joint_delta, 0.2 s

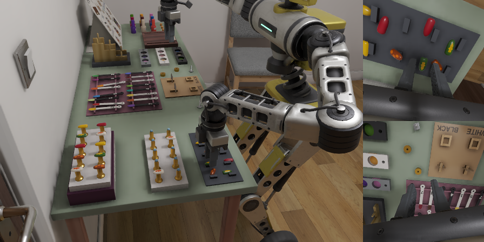R joints 105 79 -93 116 -82 100 -157, 360 -350 182, 0 0 -100, -26 97 0, 27. L joints 71 64 -83 118 78 -85 56, 373 258 33, -1 0 -100, -3 100 0, 27. Torso joints 366. Base. Camera 627 886 636, -21 -79 -57, -97 25 1

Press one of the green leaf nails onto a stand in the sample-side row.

L492497496497491508501500 B500500500
